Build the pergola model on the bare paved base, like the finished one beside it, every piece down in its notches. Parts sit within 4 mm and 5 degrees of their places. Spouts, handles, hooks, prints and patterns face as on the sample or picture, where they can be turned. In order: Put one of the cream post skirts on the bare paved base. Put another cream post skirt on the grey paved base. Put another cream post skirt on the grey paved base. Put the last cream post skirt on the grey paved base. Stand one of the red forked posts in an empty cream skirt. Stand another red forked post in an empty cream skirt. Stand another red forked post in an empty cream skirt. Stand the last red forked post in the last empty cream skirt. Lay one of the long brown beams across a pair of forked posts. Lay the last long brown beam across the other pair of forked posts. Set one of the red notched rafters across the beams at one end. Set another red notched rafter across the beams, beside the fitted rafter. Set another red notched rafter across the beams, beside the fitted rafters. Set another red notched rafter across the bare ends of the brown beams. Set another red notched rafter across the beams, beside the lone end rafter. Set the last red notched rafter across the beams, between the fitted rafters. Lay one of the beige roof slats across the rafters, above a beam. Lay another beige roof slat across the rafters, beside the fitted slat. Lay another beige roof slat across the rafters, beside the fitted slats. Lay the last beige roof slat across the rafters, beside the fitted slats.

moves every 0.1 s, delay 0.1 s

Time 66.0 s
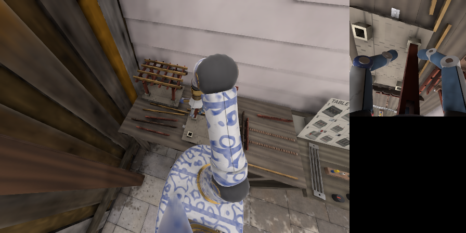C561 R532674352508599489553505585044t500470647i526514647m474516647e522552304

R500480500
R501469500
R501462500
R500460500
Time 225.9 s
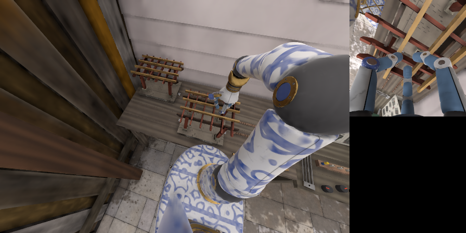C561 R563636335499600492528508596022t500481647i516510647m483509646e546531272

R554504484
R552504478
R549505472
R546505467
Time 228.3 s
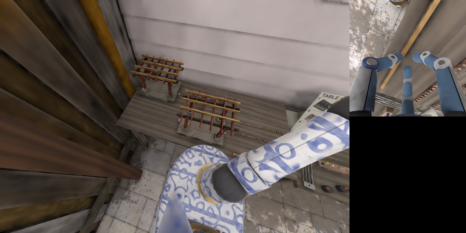C561 R635693280499600499528501596022t500481647i516510647m483509646e599558280

hold
hold
R499505500500501500500t500496500i504502500m497502501
R499510499
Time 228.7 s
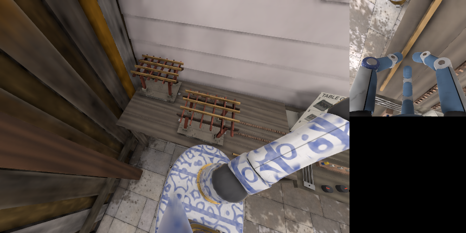C561 R635694280499600500528500596022t500481647i516510647m483509646e600558280

R500514499t500497500m497502500
R500515500
R500514500
R500511500
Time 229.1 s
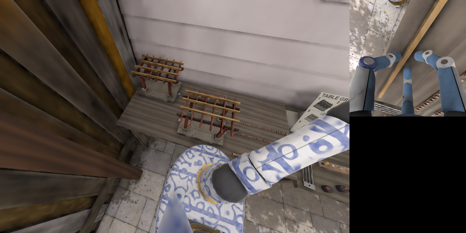C561 R635700280499600500529501596030t500477647i520511647m480511647e604562280

R500506500
hold
hold
Rt500503500i497498500m502499500
Rt500505500i495497500m504498500
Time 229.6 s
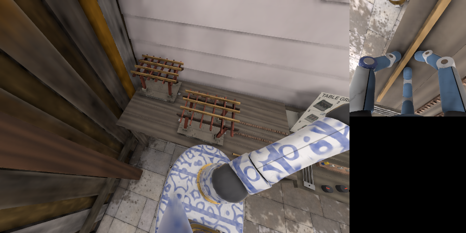C561 R635703280499600500529501596030t500477647i520512647m480511646e606564280

Rt500505500i495497500
Rt500505500i495497500m504498500
Rt500505500i495497500m504498500
Rt500505500i495497499m504498500
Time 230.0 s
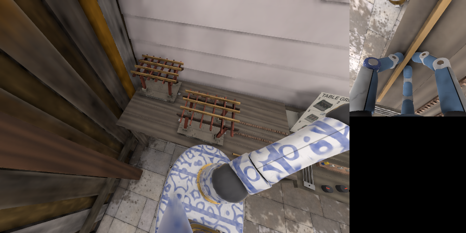C561 R635703280499600500529501596019t500483647i514508647m484509646e606564280

Rm504497500
Rt500500499i499499499m504497500
Rm505497500
Rt500500499m505497499
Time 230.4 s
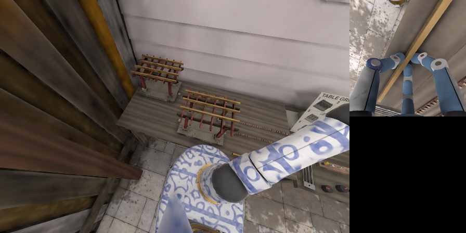C561 R635703280499600500529501596014t500484647i512508647m488508647e605564280

Rm505496500
Rm505496499
Rt500504498i497498498m503497497
Rt500507497i492495496m507495495
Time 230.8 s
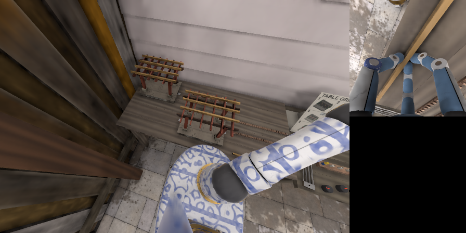C561 R635703280499600500529501596011t500483647i512507647m492506648e606564280

R500498500t500508497i492495496m507495495
R500491500i494496497m506495496
R500482500i497497498m505494496
R500470500i496496497m506495496
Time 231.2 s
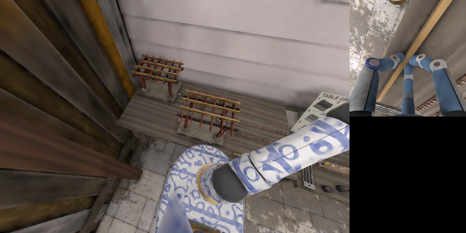C561 R635701280499600500529501596007t500484647i508506645m493506646e605563280

R500460501
R498452502
R498447503500500500500e463468499
R497445505e461470498
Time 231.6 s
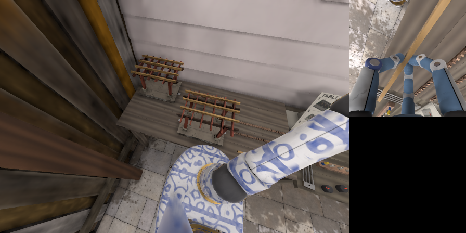C561 R634683281499600500529500596006t500484647i508506645m494506646e594552279

R496445507
R494445510
R492446513498500501500
R488449518
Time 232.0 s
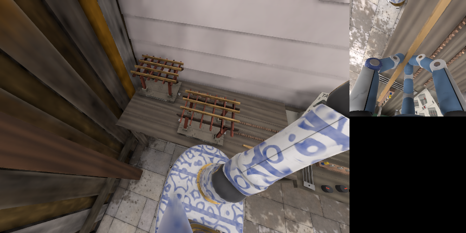C561 R632660284500600500529500596006t500484647i508506645m494506646e578540276

R484454523
R478463531498500500500
R473472538
R469481541498500501500
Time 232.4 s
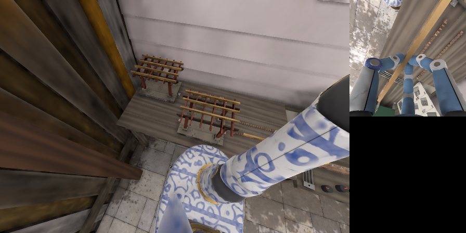C561 R624642294500600497529503596006t500484647i508506645m494506646e564534271

R465485541
R462488539499500501500
R459489536
R456490532499500501500
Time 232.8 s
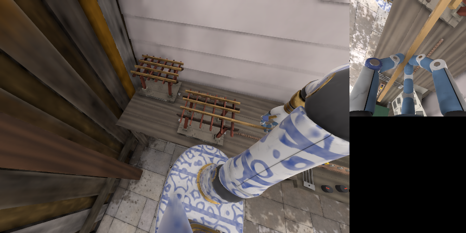C561 R609636311499600495529505596006t500484647i508506645m494506646e557532269

R453492528499500501500
R450494523499500501500
R448496519499500501500
R447500513i496497498m505494496
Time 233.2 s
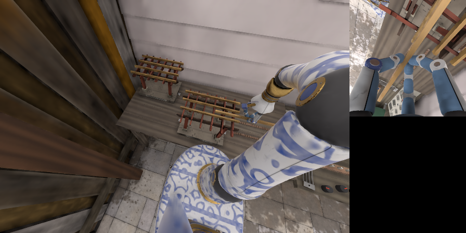C561 R592633320499600493529507595006t500484647i508506645m494506646e551530267

R446503509
R445505504
R445507500
R447510496
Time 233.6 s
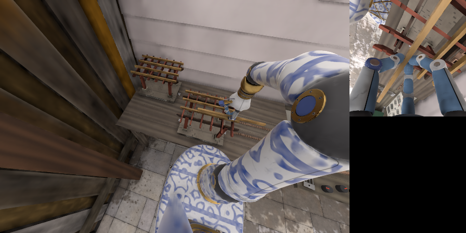C561 R566634324500600492529508595006t500484647i508506645m494506645e547529263

R450511494
R458512493
R467512493
R477511493
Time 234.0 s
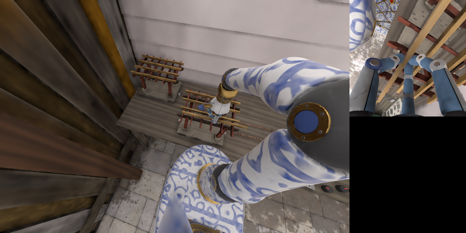C561 R547639322500600492529507595006t500484647i508506645m494506645e544529261

R485509495
R492505496
R497501499500500501500
hold
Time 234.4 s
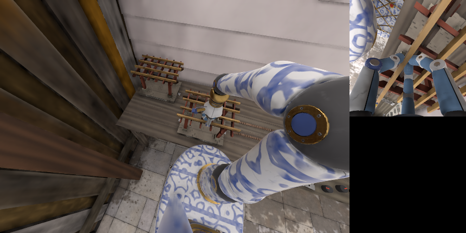C561 R542642320499600492529508595006t500484647i508506645m494506645e543529261

hold
hold
hold
R502503500498500501500
R502505500497500502500
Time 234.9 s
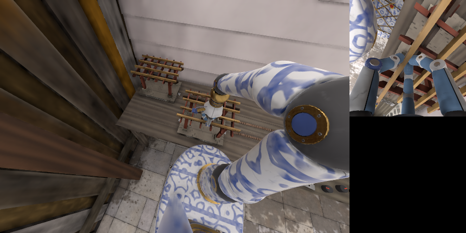C561 R541642320499600492529508595006t500484647i508506645m494506645e543529261

R502507501497500501500
R501506500498500501500
R500506499
R500506500
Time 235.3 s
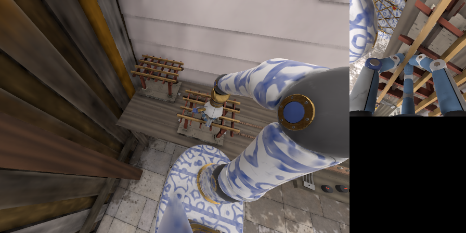C561 R542645320497599489529512595006t500484647i508506645m494506645e543530265

hold
R500501500
hold
hold
Rt500505497i497497498m504496497
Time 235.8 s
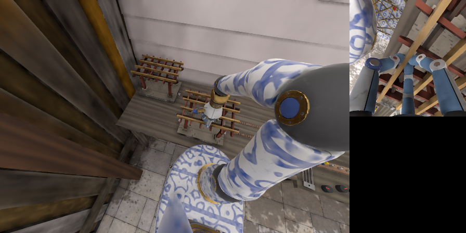C561 R542646320496599488529512595006t500484647i508506645m494506645e543530266

Rt500502499i499499499m501499499
Rt500499500i501500500m499500500
Rt500499500i501501500m499501500
Rt500498500i502501500m498501500
Rt500498500i503501500m498501500
